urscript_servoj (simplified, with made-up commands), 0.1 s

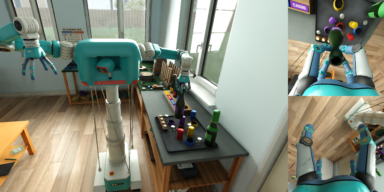R joints 82 81 -52 116 -68 105 148, 367 -316 548, 0 0 -100, 0 100 0, 126, tips 0 -73 123, 72 0 123, 0 72 123, -72 0 123. L joints -40 72 36 131 -99 95 78, 200 511 334, -1 -1 -100, 51 86 -1, 23, tips 0 19 121, 19 0 121, 0 -17 121, -18 0 121. Torso joints 584. Base. Camera 1176 82 793, -89 14 -44, 14 99 2
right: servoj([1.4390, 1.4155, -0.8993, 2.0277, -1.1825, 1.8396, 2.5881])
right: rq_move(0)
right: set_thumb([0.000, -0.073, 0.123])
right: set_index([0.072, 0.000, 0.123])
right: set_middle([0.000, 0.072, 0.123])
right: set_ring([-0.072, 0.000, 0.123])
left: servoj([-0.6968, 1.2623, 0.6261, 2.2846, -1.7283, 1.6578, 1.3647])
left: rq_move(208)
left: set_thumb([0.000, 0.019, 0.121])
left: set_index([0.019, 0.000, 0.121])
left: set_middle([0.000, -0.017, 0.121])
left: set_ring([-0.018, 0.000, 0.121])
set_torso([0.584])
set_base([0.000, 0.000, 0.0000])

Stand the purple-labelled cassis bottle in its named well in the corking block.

right: servoj([1.4378, 1.4174, -0.8989, 2.0289, -1.1836, 1.8381, 2.5869])
left: servoj([-0.8676, 1.1032, 0.8085, 2.3157, -1.7547, 1.7035, 1.2616])
left: rq_move(238)
left: set_thumb([0.000, 0.000, 0.109])
left: set_index([-0.012, 0.000, 0.101])
left: set_middle([0.000, 0.011, 0.101])
left: set_ring([0.011, 0.000, 0.101])
set_base([0.000, 0.000, -0.0001])
